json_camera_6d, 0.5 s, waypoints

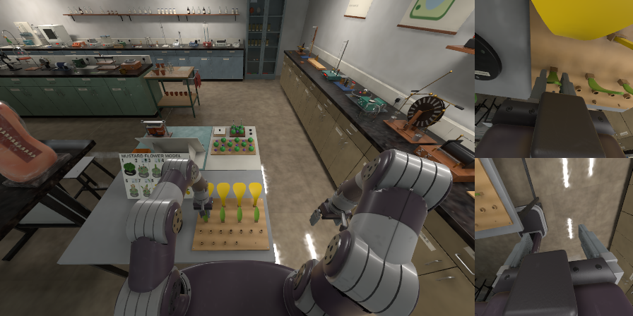R 374 273 678, 0 71 70, 100 0 0, 94. L -177 316 880, 0 82 57, 100 0 1, 29. Base. Camera 900, 0 -71 -70
{"right": {"position": [0.374, 0.273, 0.678], "rotation": [-0.002, -0.700, 0.714, 1.000, -0.002, 0.002], "gripper": 0.094}, "left": {"position": [-0.177, 0.316, 0.880], "rotation": [-0.004, -0.571, 0.821, 1.000, 0.001, 0.006], "gripper": 0.029}, "base": [0.000, 0.000, 0.000]}

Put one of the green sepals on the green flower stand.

{"right": {"position": [0.374, 0.273, 0.678], "rotation": [-0.002, -0.701, 0.714, 1.000, -0.002, 0.001], "gripper": 0.094}, "left": {"position": [-0.178, 0.292, 0.856], "rotation": [-0.005, -0.572, 0.820, 1.000, -0.002, 0.005], "gripper": 0.019}, "base": [0.000, 0.000, 0.000]}
